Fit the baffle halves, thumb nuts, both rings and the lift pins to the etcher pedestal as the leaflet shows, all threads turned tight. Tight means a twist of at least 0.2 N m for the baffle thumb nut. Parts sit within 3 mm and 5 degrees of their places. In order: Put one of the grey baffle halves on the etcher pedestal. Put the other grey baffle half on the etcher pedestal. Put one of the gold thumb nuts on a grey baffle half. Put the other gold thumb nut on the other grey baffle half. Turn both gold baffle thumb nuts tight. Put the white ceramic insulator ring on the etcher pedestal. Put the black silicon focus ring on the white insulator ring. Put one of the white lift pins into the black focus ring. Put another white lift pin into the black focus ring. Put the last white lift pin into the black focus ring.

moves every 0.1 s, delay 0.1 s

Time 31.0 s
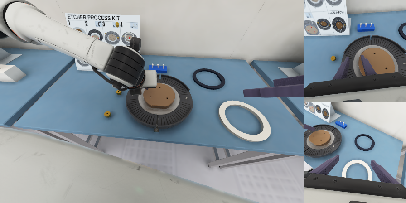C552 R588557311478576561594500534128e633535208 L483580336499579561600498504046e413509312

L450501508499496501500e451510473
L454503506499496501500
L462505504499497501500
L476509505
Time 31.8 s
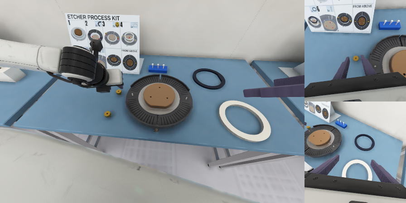C553 R588557311478577560594500534128e633535208 L455585340494581558599500511046e385517297

hold
hold
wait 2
L500508503
L500516507
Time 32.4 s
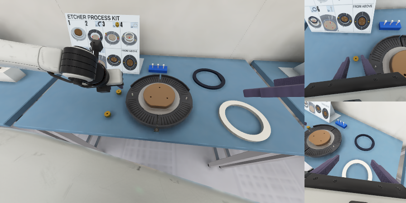C552 R588557311478576560594500534128e633535208 L455586341493581558599500511046e385518297

L499522509
L499523509
L500519507
L500514504500500500460e502502503
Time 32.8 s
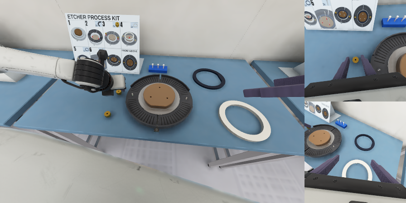C552 R588557311478577560594500534128e633535208 L454595345493581558599500512046e387522299

L500508502500500500460
L500502501500500500460
hold
L500500500500500500473
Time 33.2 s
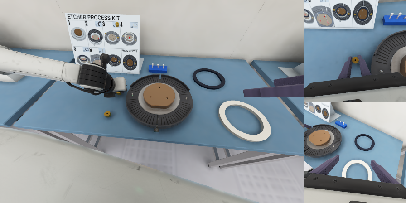C552 R588557311478577560594500534128e633535208 L454597345493581558599500511026e387522300

hold
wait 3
L500490500
L501480499
L505470497
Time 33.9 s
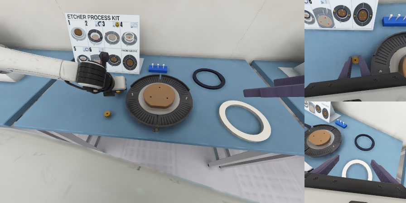C552 R588557311478577560594500534128e633535208 L455593345493581558599500511026e387520299

L513465494
L525470488e523478514
L536478482e536476522
L537486481e541480522
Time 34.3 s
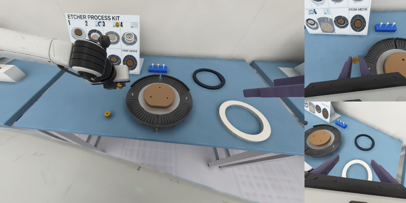C552 R588557311478577560594500534128e633535208 L465580340493581558599500512026e396512304

L532493484e537486518
L520503490
L510511495
L503512498
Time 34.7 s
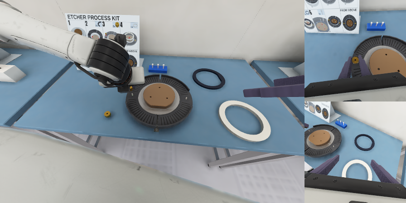C552 R588557311478577560594500534128e633535208 L474581335493581558599500512026e408509310

L501508500
hold
L500501500
hold
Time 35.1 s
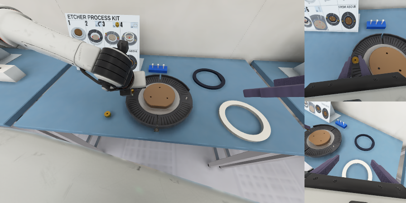C552 R588557311478577560594500534128e633535208 L475583335493581558599500512026e408510311

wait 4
L500501500
L500503500
L500505500
L500505500
L500505499
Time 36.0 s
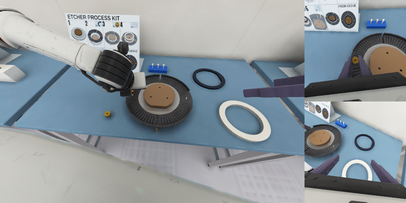C552 R588557311478577560594500534128e633535208 L475584335493581558599500512026e408511311

L500505499
L500504500
hold
L500501500500500500510
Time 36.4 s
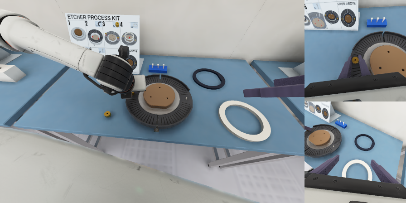C552 R588557311478577560594500534128e633535208 L475586335493581558599500512026e409512312

L500500500
hold
hold
hold
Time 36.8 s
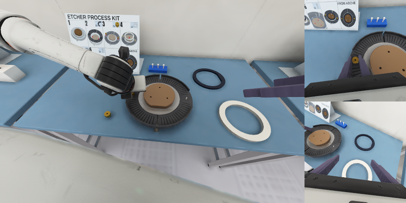C553 R588557311478577560594500534128e633535208 L475587335493581558599500511035e409512312

hold
hold
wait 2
R489502500500497500500 L500491500
R476504499500494500500 L497482501
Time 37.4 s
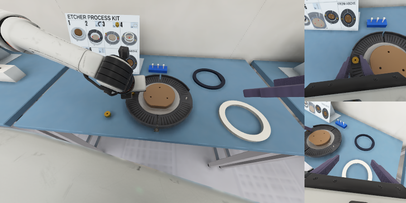C552 R588557311478576560594500535128e633535208 L474586335493581558599500512036e409512312

R463506499500490500500 L485481508500496500500e486492490
R453508499500487500460 L472485515501491500500e479495487
R447509499500486500460 L462490521501487500500e474501485
R444509498500485500460 L456494523501485500500e473506484
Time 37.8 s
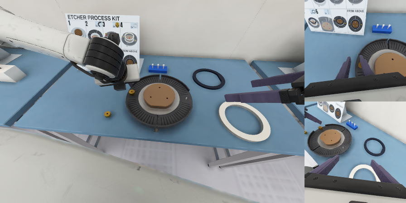C552 R567561311467577555586500552128e633540220 L464578341486580558597500523036e399510306

R444509498500485500500 L454497524502485501500e475507485
R444509498500485501460 L454497524502485501500e477507485
R445509498500486501460 L453496524502485501500
R445509498500487500460 L453495524502485501500
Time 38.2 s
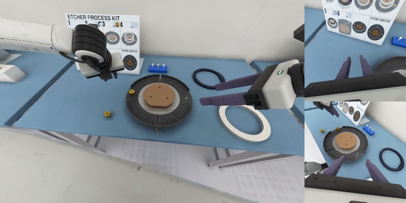C552 R543565310455577546572500569088e628546238 L443577351473579555589500545036e389513299

R445509498500487500460 L454496523502485502500
R445509498500488500479 L455497522501485502500
R446509498500490501500 L458497521501486501500e493502493
R446509499500491501500 L463497518502488501500
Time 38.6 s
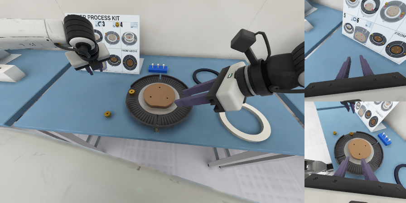C552 R521569309449577538560500580048e619549253 L426575360461578549579500562036e384516296

R447509499500492500500 L474497513502492501500
R447509498500493500500 L483498509501494501500
R446509498501494501500 L492498505
R446509499501495501500 L498499502
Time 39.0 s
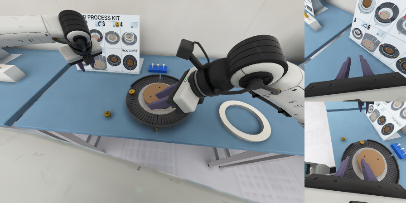C552 R495573308444577531549500587046e599552273 L415574365455577545571500571036e383516294

R447509499500496500500
R447509499500496500500
R447509500500496501500
R448509500500497501500
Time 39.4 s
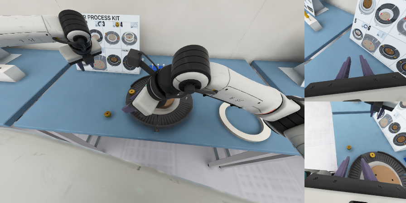C552 R471578308442577527543500590046e579553283 L415574366454577546571500571036e383517294

R451510500501497501500
R457511501501497501500
R472512502
R486512503
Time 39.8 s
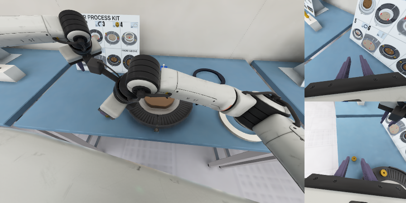C552 R453583308441577525539500592046e564554286 L415574365455577546571500571036e383517294

R495508502
R499503501
hold
hold
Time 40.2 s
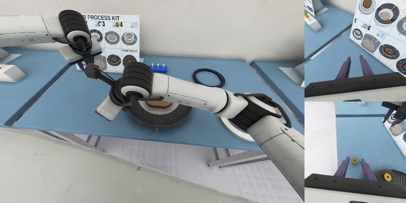C552 R451585308441577526540500592046e563555286 L415574366455577546571500570036e383517294

R500500500
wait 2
R497508501
R494516503
R492521503
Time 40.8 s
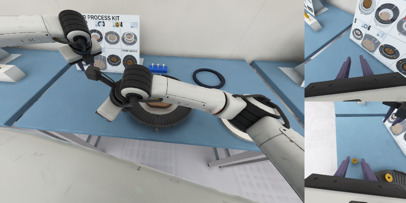C552 R450588309441576525540500592046e562557285 L415574366455577546571500571036e383517294

R492523503
R494520502
R496514502500500500460
R498508501500500500460
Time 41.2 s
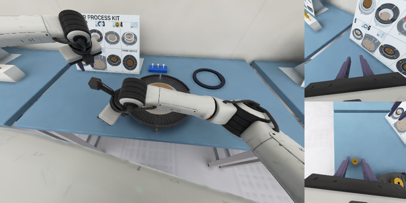C552 R447597310441577525540500592046e560561284 L415574366455577546571500571036e383517294

R500503500500500500460
R500500500500500500464
R500500500
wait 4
R500489500
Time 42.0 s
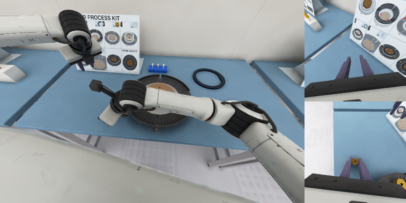C552 R447597310441577525539500592025e560561284 L415574366455577546571500570036e383517294

R502478501500501500500
R511469502500503500500
R522467504500507500500
R537474509500512500500
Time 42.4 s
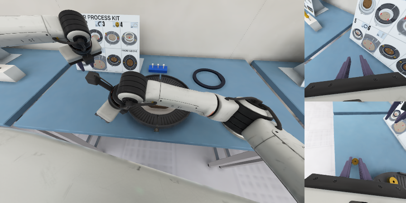C552 R451587311442576528543500590025e563555286 L415574366455577546571500570036e383517294

R549484512500516500500
R554489513500518500500
R555490513500519500500
R556491512499519499500
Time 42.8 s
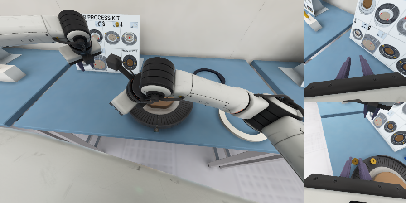C552 R472580315450576541563500577025e578554283 L415574366455577546571500570036e383517294

R557492512499519499500
R557494512500519499500
R557496512500519500500
R557498512500519500500
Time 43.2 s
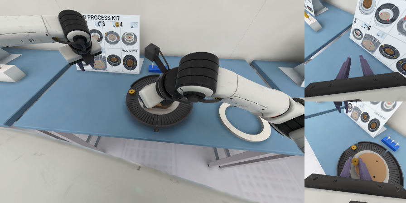C552 R496576321463576553582500557025e592553277 L415574366455577546571500570036e383517294

R557499512500519499500
R557500512500519499500
R557502511499519500500
R553504510499517500500
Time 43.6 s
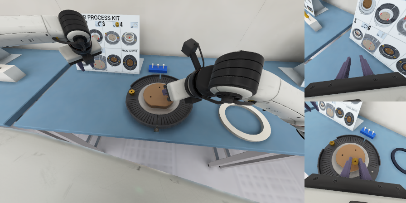C552 R521576326480576561595500531025e605553269 L415574366455577546571500570036e383517294

R546506508500515499500e520498482
R530511506500510499500
R514515503500505499500
R505514501
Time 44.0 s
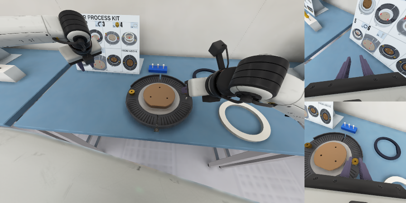C552 R538580329492577564599500513025e611554262 L415574366455577546571500570036e383517294

R501508500
R500504499
hold
hold
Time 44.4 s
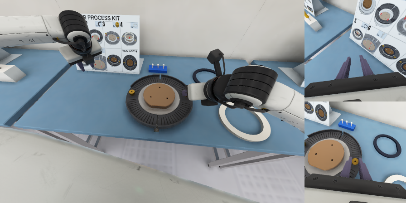C552 R539583329492577564599500512025e611555262 L415575365455577546571500571036e383517294

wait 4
R500501501
R500504501
R500506500
R500505500
